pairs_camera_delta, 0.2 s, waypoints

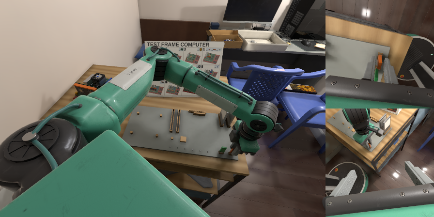R 475 116 282, -39 8 92, 80 -47 38, 110. L 285 164 562, 0 68 74, -12 73 -67, 18. Base. Head 40 47. Camera 573, 0 -68 -73

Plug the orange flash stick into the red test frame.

R: rotation rx=-0.1 ry=+0.0 rz=+0.0 | L: position x=+0 y=+0 z=+0 grip=-18
